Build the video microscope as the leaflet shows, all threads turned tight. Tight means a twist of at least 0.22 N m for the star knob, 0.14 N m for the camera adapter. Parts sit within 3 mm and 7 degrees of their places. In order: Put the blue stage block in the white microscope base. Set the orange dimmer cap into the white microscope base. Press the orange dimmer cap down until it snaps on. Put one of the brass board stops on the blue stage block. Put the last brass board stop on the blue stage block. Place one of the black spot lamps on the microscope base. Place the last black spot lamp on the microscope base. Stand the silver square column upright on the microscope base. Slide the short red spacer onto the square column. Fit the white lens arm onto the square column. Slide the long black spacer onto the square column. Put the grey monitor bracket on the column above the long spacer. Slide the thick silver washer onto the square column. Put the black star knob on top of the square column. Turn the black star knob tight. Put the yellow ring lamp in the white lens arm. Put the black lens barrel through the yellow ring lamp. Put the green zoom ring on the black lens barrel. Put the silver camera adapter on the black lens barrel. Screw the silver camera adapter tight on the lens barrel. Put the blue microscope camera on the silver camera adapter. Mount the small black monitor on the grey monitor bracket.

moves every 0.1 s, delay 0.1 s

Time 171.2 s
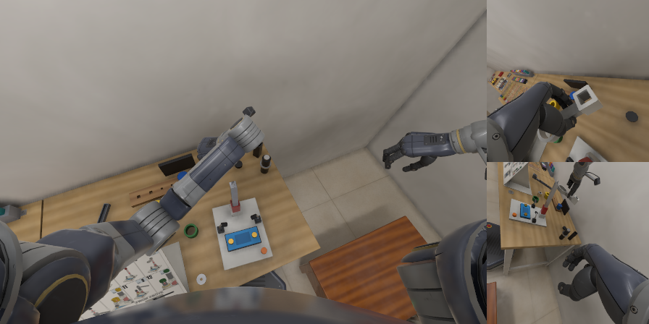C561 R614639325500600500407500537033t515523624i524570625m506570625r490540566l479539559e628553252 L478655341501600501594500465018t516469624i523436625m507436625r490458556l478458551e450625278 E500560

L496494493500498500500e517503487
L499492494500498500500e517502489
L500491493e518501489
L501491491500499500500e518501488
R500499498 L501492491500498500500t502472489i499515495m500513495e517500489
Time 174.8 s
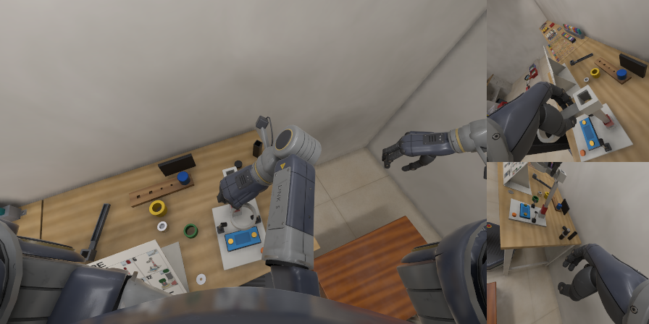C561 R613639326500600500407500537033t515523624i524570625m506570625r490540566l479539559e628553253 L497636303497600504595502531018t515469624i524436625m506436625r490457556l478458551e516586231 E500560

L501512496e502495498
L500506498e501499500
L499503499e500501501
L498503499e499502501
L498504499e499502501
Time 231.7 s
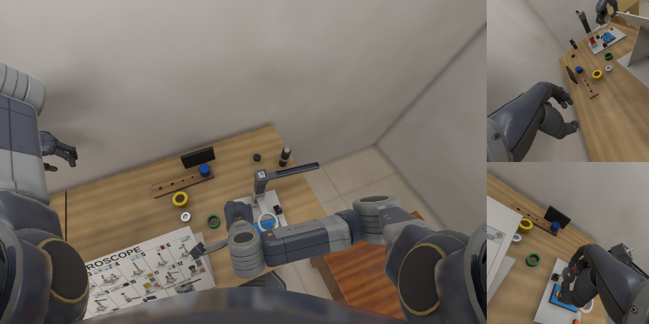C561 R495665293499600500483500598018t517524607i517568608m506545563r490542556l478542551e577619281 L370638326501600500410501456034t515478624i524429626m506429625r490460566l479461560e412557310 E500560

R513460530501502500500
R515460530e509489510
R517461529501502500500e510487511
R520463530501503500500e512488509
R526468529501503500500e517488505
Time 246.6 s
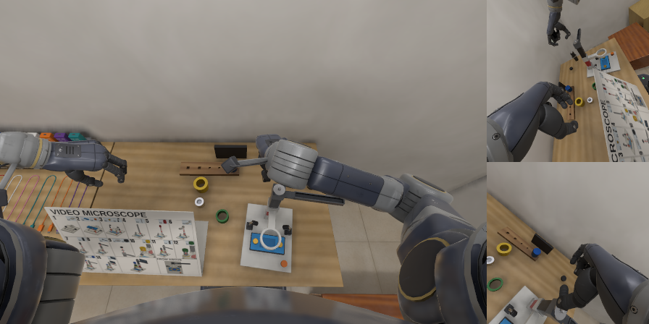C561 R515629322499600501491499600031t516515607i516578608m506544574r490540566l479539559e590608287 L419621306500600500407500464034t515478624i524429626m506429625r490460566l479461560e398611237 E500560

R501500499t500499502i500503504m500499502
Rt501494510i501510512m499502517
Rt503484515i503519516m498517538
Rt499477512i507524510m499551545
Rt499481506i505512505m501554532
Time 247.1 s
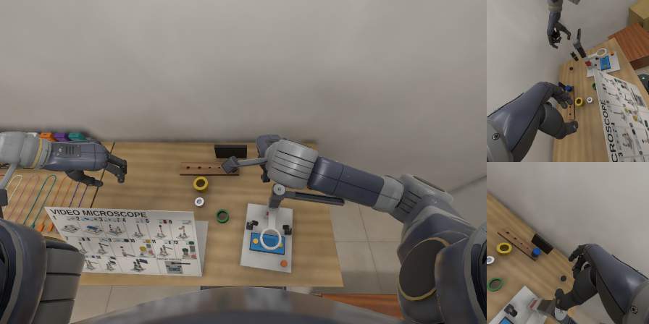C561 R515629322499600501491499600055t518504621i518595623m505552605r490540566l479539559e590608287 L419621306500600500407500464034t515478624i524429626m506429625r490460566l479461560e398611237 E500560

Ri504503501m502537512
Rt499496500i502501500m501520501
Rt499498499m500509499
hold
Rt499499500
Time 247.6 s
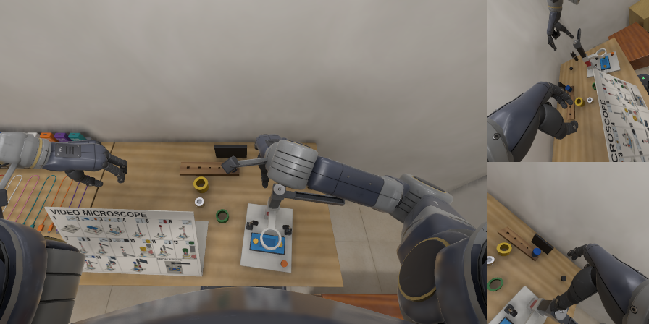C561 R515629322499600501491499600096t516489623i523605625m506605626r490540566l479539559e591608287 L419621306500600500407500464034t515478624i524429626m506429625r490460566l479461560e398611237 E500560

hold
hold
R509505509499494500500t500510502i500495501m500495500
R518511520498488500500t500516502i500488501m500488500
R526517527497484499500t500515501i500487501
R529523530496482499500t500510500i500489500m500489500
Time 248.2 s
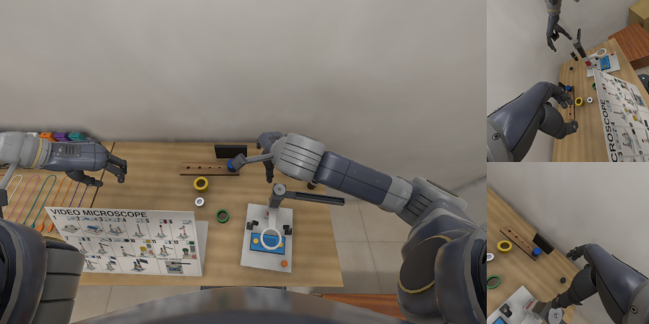C561 R518632326500600500482500598088t515497625i523599626m506600626r490540566l479539559e597606284 L419622306500600500407500464034t515478624i524429626m506429625r490460566l479461560e399611237 E500560

R528529531497482499500t500509500i500489500m500488500
R525533529497483499500t500511500i500490500m500488500e518486491
R523537525497484499500t500504500i500491500m500489500e512488497
R521539523498486499500t500502500i500496500m500495500e506492501
R518541521499487499500t500502500i500497500m500497500e500497505
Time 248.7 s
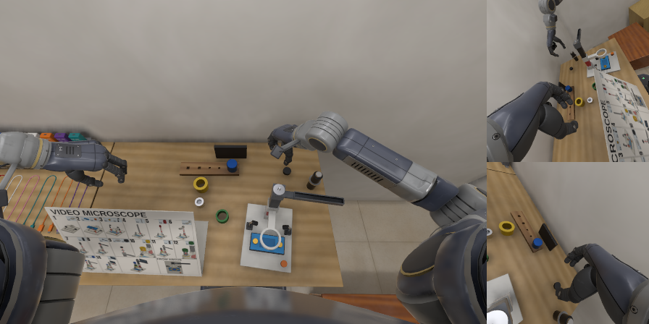C561 R532648342503600493452508587054t515513625i523581626m506582626r490540566l479539559e608599277 L419622306500600500407500464034t515478624i524429626m506429625r490460566l479461560e398611237 E500560

R516543519499488499500e496500507
R516545516499489499500t500500499m500498500e492503509
R515545515499490498500t500504499i500496499m500496499r500500499l500500499e488505511
R514545515499491498500t500501500i501500500m501500500r500501500l500500501e484507513
R513545515499491499500l500500501e481510513
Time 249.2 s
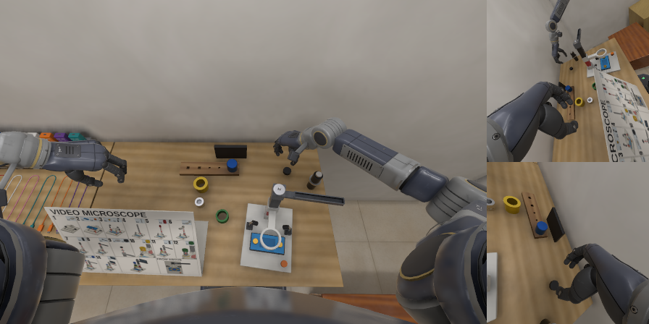C561 R541672352508599490434512574048t515515624i523578625m506577625r490540566l479539559e605599281 L419621306500600500407500464034t515478624i524429626m506429625r490460566l479461560e398611237 E500560

R513545514500491499500i500502500m500502500r500500501e477513513
R513544512500491498500
R510537506
R506527500501498500500l500500499
R503514498501499500500
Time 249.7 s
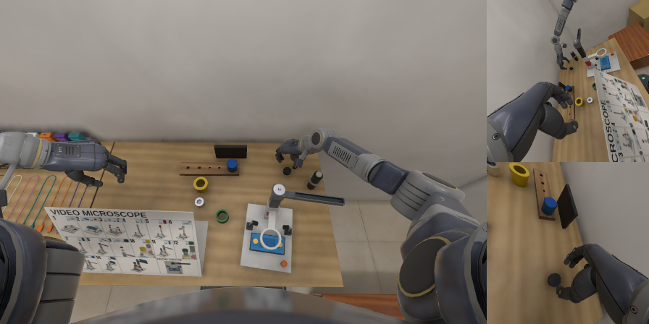C561 R548696359511599490424515564049t515515625i524579625m506578625r490540567l479539560e593606287 L419621306500600500407500464034t515478624i524429626m506429625r490460566l479461560e398611236 E500560

hold
hold
hold
hold
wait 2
R500499499
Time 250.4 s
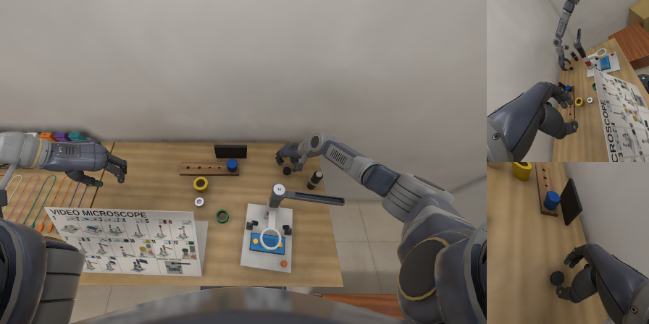C561 R548700359511599491424515563049t515515625i524579625m506578625r490540566l479539559e590608287 L419621306500600500407500464034t515478624i524429626m506429625r490460566l479461560e398611237 E500560

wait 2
R500499499
hold
R501502499
R502508498
R502514497
R502517497
R502516498t500506500i500495500m500495500
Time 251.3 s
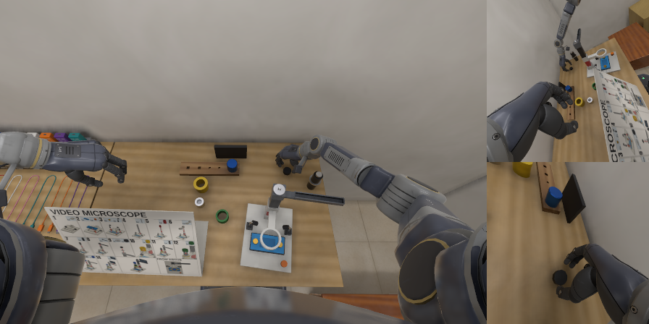C561 R549704359511599490424515563049t515515625i524579625m506578625r490540566l479539559e588609287 L419621306500600500407500464034t515478624i524429626m506429625r490460566l479461560e398611237 E500560

R502514497
R502509497i500495500m500495500
Rt500504500i500495500m500496500
Rt500505499i500498500r500500499
R500499499t500503500i500498500m500497500
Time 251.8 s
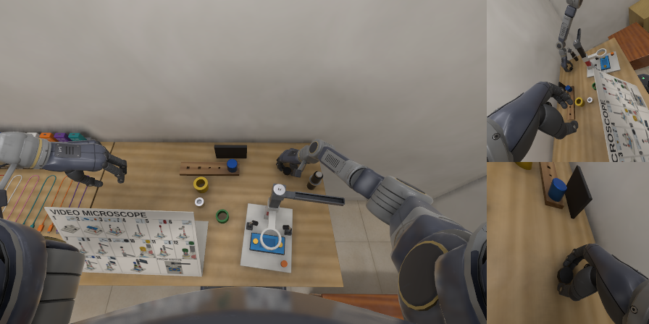C561 R549710358511599490424515563035t515522625i524571625m506572625r490540566l479539559e584612288 L419621306500600500407500464034t515478624i524429626m506429625r490460566l479461560e398611237 E500560

Rt500505500i500495500m500495500
Rt500499500m501500500
Ri500498500m500501500
Rt500510498i500498499m500496499
Rt501518496i499495499m500492498r500500497l501500497
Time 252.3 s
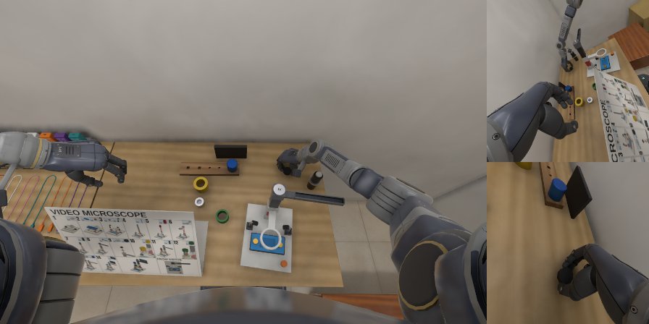C561 R549709358511599491424515563033t515522625i524568626m506571625r490540566l479539559e584612288 L419621306500600500407500464034t515478624i524429626m506429625r490460566l479461560e398611237 E500560

Rt501512497i499497499m500495498
Rt501512497i499495499m500494498r500500497
Rt501514497i499493498m499492497r500500497l501500498
Ri499492498l500500498
Rt501515496m500491497r500500497l500500498
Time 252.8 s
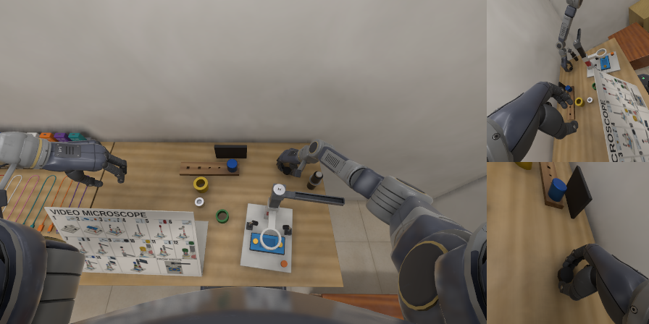C561 R549709358511599491424515563029t515525624i523569625m506570625r491540561l479539555e584611288 L419621306500600500407500464034t515478624i524429626m506429625r490460566l479461560e398611237 E500560

R500497499r500500497l500500498
R500487499l500501498
R501477499e518489500
R500471497500497500500t501516496r499501498l500501499
R498468493500493500500i499492498l500501499
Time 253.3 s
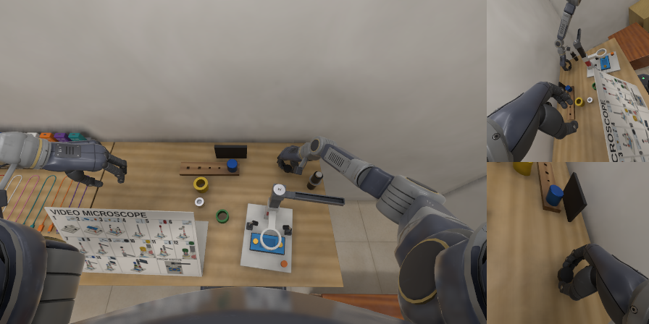C561 R549705358511599491424515563029t515525624i524569625m506570625r491540558l479540553e588609287 L419622306500600500407500464034t515478624i524429626m506429625r490460566l479461560e398611236 E500560

R496461488500486500500t501517496l500501499
R494456483500480500500t502519495i499491498m499490497r500502499l500501499e523483498
R492454480499476500500t502521494i499490497m499489496
R492453480499475500500
R492452481500475500500r500501499
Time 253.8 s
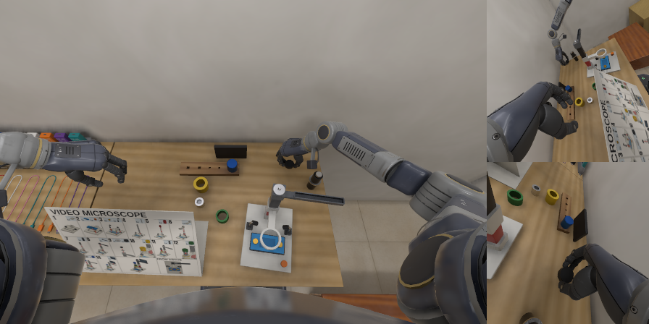C561 R546681351514599495407515534029t515526624i524569625m506570625r490542556l478541551e600601285 L419621306500600500407500464034t515478624i524429626m506429625r490460566l479461560e398611237 E500560

R492452481500475501500e513478506
R492452480499474501500e510476509
R491453479499473500500e507477510
R490454477500471500500e504478512
R489456476500470501500e502479513
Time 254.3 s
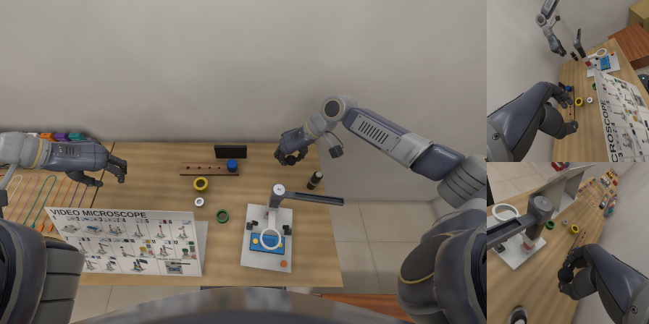C561 R542658342515599502401515492028t515526624i524568625m506569625r490543556l478541551e607590287 L419622306500600500407500464034t515478624i524429626m506429625r490460566l479461560e398611237 E500560

R489460476499469501500e498480515
R490464476499468500500
R490469476499468500500
R489474475499468500500
R490480475499468500500e489488516
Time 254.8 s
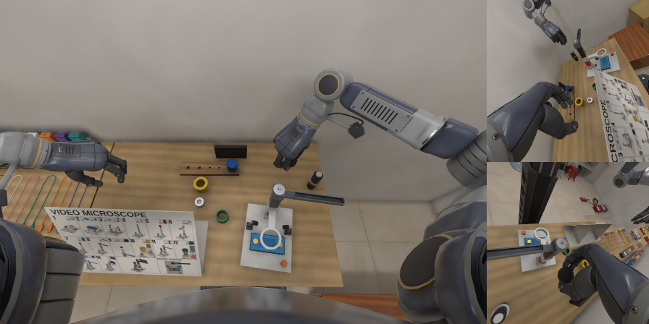C561 R536636328510599510426515434028t515526624i524568625m506569625r490543556l478541551e607579294 L419621306500600500407500464034t515478624i524429626m506429625r490460566l479461560e398611237 E500560

R491485476500468500500e488488516
R490488475500469501500e487490515
R490490475499469500500e484492516
R491491477499470500500e484493515
R492493479500472500500e485495513
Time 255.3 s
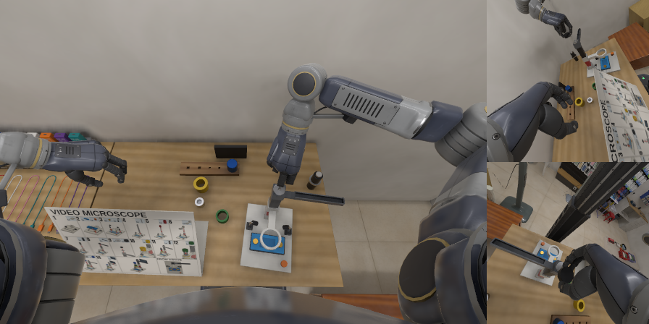C561 R530628315503599514477514404028t515526624i524568625m506569625r490543556l478541551e601574302 L419621306500600500407500464034t515478624i524429626m506429625r490460566l479461560e398611237 E500560

R495501484500480500500e488499509
R497509489499487500500
R499514494
R501515498500499500500
R501510499
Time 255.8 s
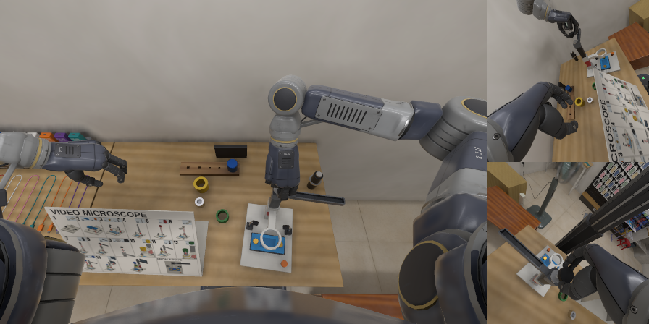C561 R528631309499599513505513401028t515526624i524568625m506569625r490543556l478541551e595574306 L419621306500600500407500464034t515478624i524429626m506429625r490460566l479461560e398611237 E500560

hold
hold
hold
R501503499
R501507499
R501507499
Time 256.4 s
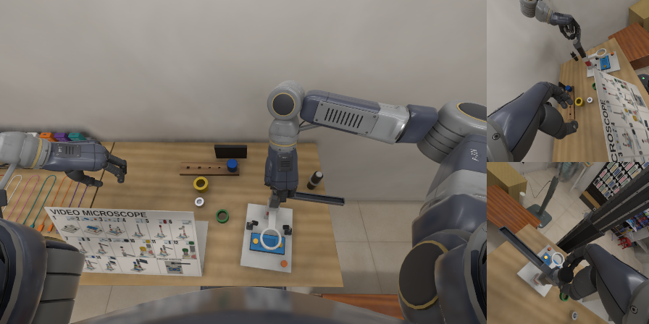C561 R528634309499599514504514401028t515526624i524568625m506569625r490543556l478541551e595576306 L419621306500600500407500464034t515478624i524429626m506429625r490460566l479461560e398611237 E500560

R500505499
R500504499
R501503498
R501503498
R501504499
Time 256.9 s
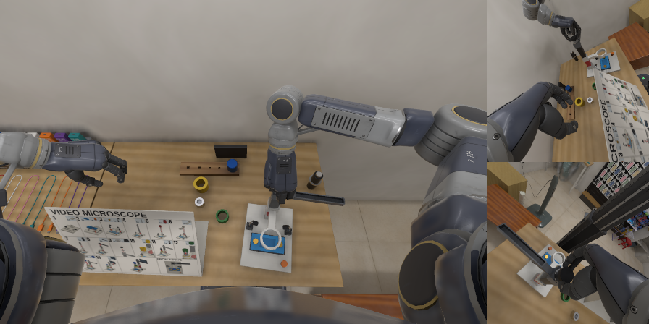C561 R528637309499599514504514401028t515526624i524568625m506569625r490543556l478541551e595577306 L419621306500600500407500464034t515478624i524429626m506429625r490460566l479461560e398611237 E500560

hold
hold
hold
R500501498t502527491i498486496m500486495
R500502498t502522493i498489497m500489496
R501501499t500507498i499496499m500496499
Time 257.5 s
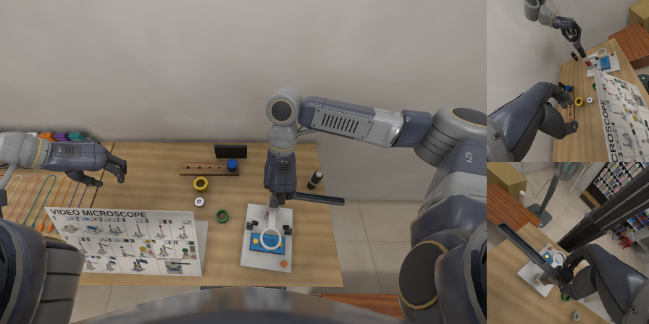C561 R527638309499599514504514401028t515526624i524568625m506569625r490543556l478541551e594578305 L419621306500600500407500464034t515478624i524429626m506429625r490460566l479461560e398611237 E500560

R501500500499500500500t500499500i500501500m500501500
R501499500493500499500t500498500i500503500m500503500e495498504
R500498500488496499500t500498500i500504500m500504500
R500498500492477498500t500496500i500504500m500504500e476483519
R500499499497460499500t500493500i500506500m500506500r500498504l500500503e467465526
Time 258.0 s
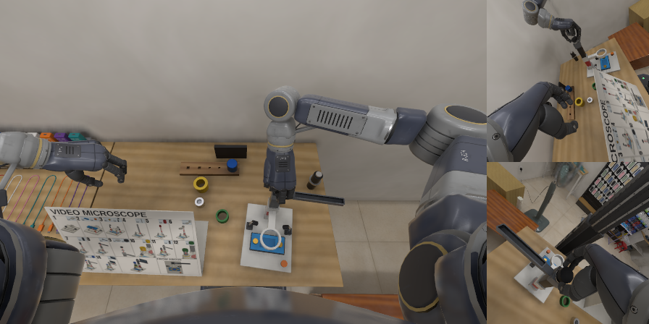C561 R527638309500600504507504400034t515523624i524571625m506572625r490543556l478541551e592578307 L419621306500600500407500464034t515478624i524429626m506429625r490460566l479461560e398611237 E500560

R499499499500470499500r500499504l500499503e475471518
Rt500496500m501503500r500498507l501498506
R501500498500499500500i500502500
Rr500500504l500500503
R503500499t500505500i500497500m500496500r500500503l500500503
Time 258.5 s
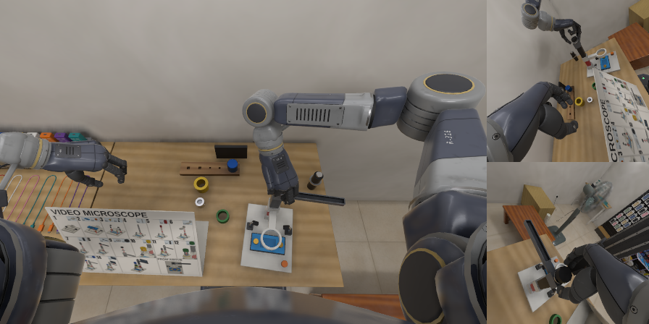C561 R527638309500600501544501410047t515516624i524577625m506578625r490540563l479539557e583568314 L419622306500600500407500464034t515478624i524429626m506429625r490460566l479461560e399611237 E500560

Ri500495500m500495500
R501500499t500505500
Rt500504500i500496500m500495500
Rt500504500i500496500m500496500
Rm500496500
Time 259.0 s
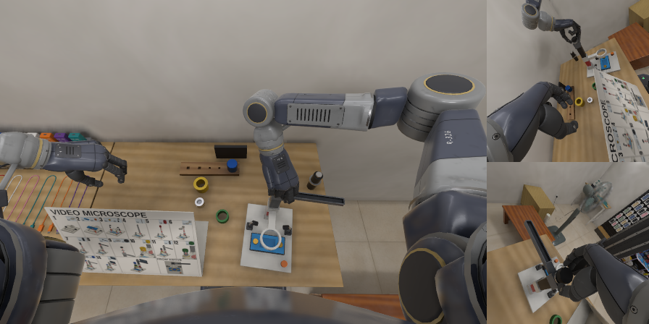C561 R528639309500600501544501410036t515522624i524573625m506573625r490540566l479539560e583568314 L419622306500600500407500464034t515478624i524429626m506429625r490460566l479461560e398611236 E500560

R502499499t500503500i500499500m500499500
Rt501513497i499495499m500494498r500500498l500500498
Rt502521494i499491498m499491497r500500497
Rt501514497i499494499m500493498l501500497
Ri499493499m500492498r500500497
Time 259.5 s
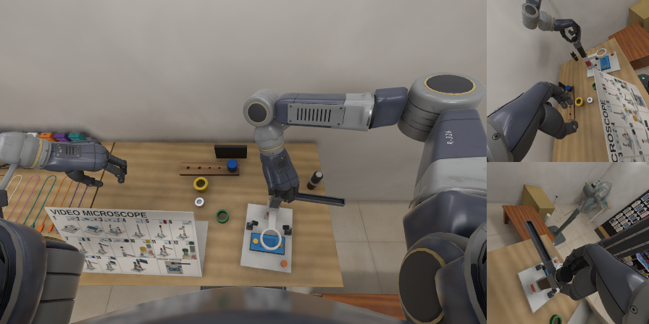C561 R528638309500600501544501410029t515526624i524570625m506570625r490540564l478539558e583568314 L419622306500600500407500464034t515478624i524429626m506429625r490460566l479461560e398611236 E500560

Rt501511498i499494499m500493498r500500497l501501498
Rt501510498i500495499m500494498r500500497l501500498
Rt501508498i500497499m500496499r500500497l500500498
R501500499500514501500t500506499i500498500m500497499l500500498
R501500499500536501500t500505499r499501498l500500498e526505487
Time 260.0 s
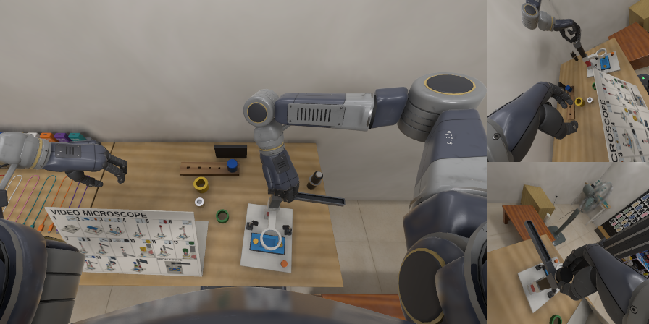C561 R528638309500600501544501410029t515525624i524569625m506569625r491540560l479540555e583568314 L419622306500600500407500464034t515478624i524429626m506429625r490460566l479461560e398611237 E500560

R502500499500550501500t501504499i499499500l500501499
R502500498500554501500m500497499r499502500e541511472
R502500498500554501500
R501500499500554501500t502506499r500501501e541509462
R500500499500554501500t502508498i500497499m500496499r500500499
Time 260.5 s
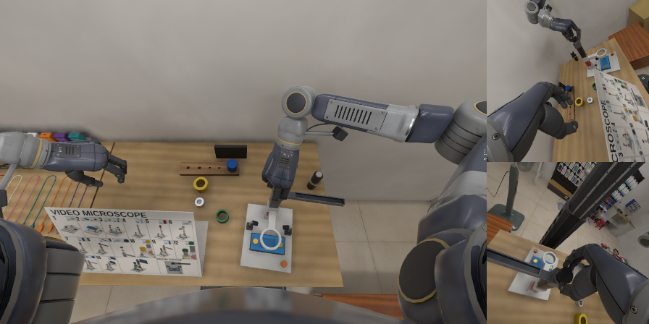C561 R528638309500600501470501405031t514524624i523569625m506569625r490541558l478541553e602573301 L419621306500600500407500464034t515478624i524429626m506429625r490460566l479461560e398611236 E500560

R501500498500554500500t502509498i500496499m500495499r500501498l500500499e536503456
R501500498500553500500t502509498l500501498
R501499499501551501500t502510498i499496499m500494498e525493461
R500500499501548501500t502511498
R500500498500543501500r500500499e512503471
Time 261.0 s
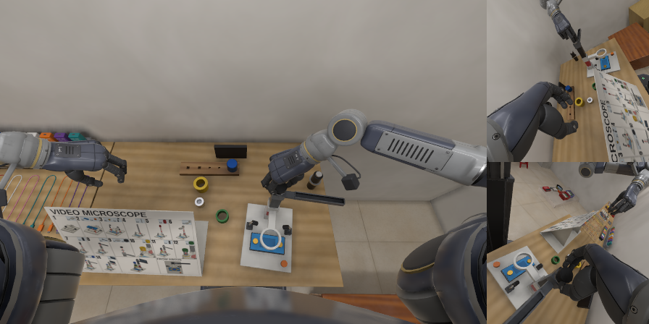C561 R528638309500600501401501484030t515525624i524569625m507569625r490543557l478542551e619573279 L419621306500600500407500464034t515478624i524429626m506429625r490460566l479461560e398611237 E500560

R500500498500541501500e506523469
R500500498500541500500e499538469
R500500499500542500500t502509499m499495499
R500500499500545500500
R501500500500548500500i500497500
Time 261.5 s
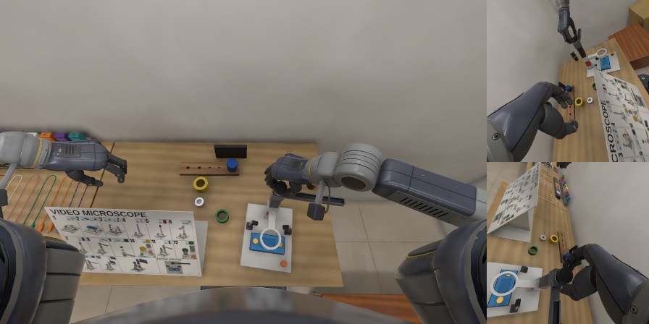C561 R527639309500600501420499559029t515525624i523569625m506569625r490543556l478542551e621587262 L419621306500600500407500464034t515478624i524429626m506429625r490460566l479461560e398611237 E500560

R501500500500551500500t502507499m500496499
R501500500500554500500t502505499i500498500m500497499r500500501
R500500500500554500500t501503499i499499499m500498499r500500502l501499502
R500500499500549500500t501502499r500499503l501499503
R501500498500544500500m500499500r500499503l501499503e422536483
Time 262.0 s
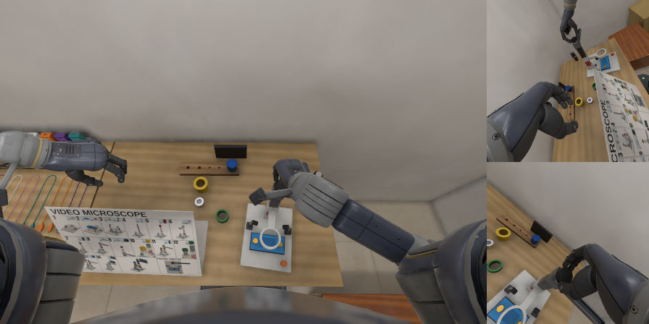C561 R527638310499600502502498600030t515524625i524570625m506569625r490543557l478542552e594620255 L419621307500600500407500464034t515478624i524429626m506429625r490460566l479461560e398611237 E500560

R501501496499533499500t501501500i500500501r500500501l500500501
R501502495498516499500t500501500m500501500r500500498l500500498
R501502497499492499500t500499500i501501500m500502500l500500498e511497503
R502501500500468498500t500498500i500502500m500503500r500500498l500501499e554482512
R503502500500453498500t500496500i500504500m500504500r500501499l500501499e576467511
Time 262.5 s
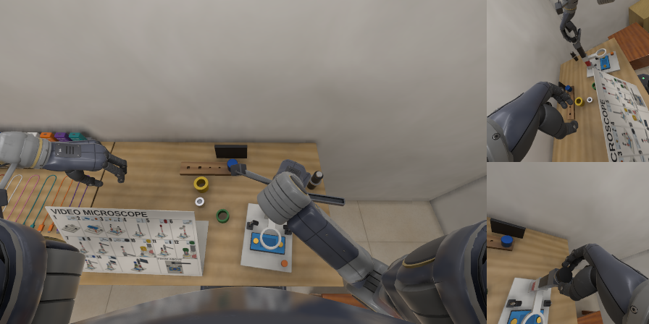C560 R528638310499600502542499591033t515523624i524571626m506571625r490542558l478541552e574629250 L419622307500600500407500464034t515478624i524429626m506429625r490460566l479461560e399611237 E500560

R503502497499447499500t500492500i500507500m500507500r500500502l500500501
R501501495499445500500t500494500i500505500r500500504l501498503e566453497
R499500496499446500500r500499503l500499503e554451500
R499499497500448500500i500501500r500500502l501498503e547444514
R500499499500451500500r500500502l501498503
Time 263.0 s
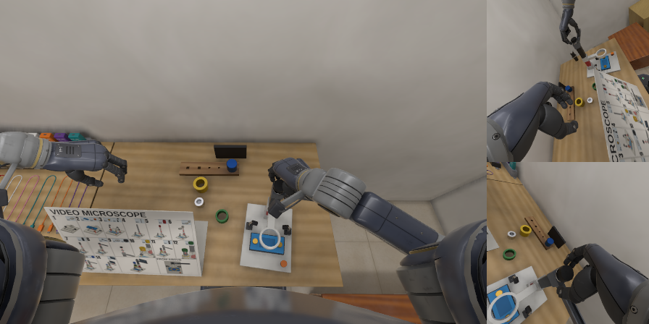C561 R527639309501600501450500587047t514516624i524577626m506578626r490542560l478540555e609607253 L419621307500600500407500464034t515478624i524429626m506429625r490460566l479461560e398611237 E500560

R500499500500454500500r500500502l501499503e527441534
R500498501500455501500r500500502e514451535
R501498501500455501500r500500502
R500498501500453500500r500500502l500500501
R499499500500449500500l500500501
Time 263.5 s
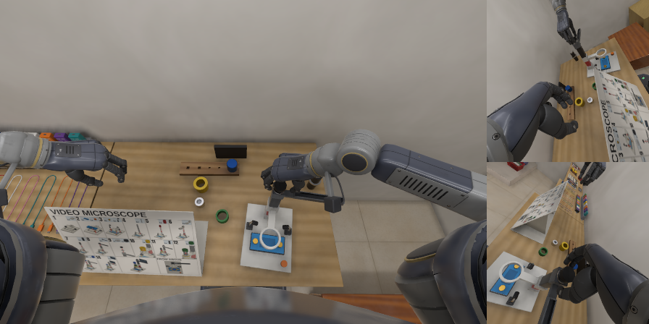C561 R528639309501600501402501517048t514515624i524578626m506578626r490542563l479539558e621580270 L419621307500600500407500464034t515478624i524429626m506429625r490460566l479461560e398611237 E500560

R498499499500446501500r500499501
R499499499500445500500r500499501
R499499499500445500500e466495547
R500499499500446500500r500499501
R500500498500446499500e460487542
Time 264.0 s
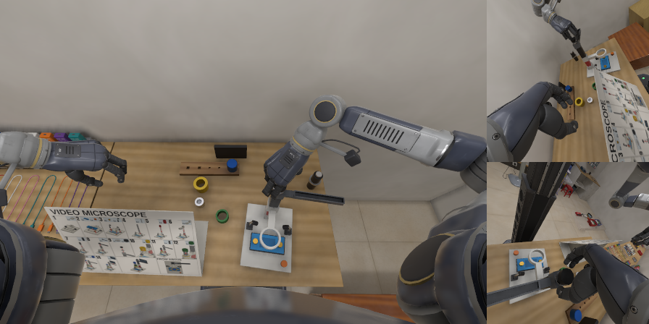C561 R528639309500600501432501426048t514515624i524578626m506578626r490541565l479539559e608578293 L419621306500600500407500464034t515478624i524429626m506429625r490460566l479461560e398611237 E500560

R500500498501446499500e457480540
R500499499501446499500t501505500i500495500m500495500
R501499499500446499500e457486527
R501500499500458499500t500505500i500495500m500495500
R501500499500480500500t500504500i500495500m500495500
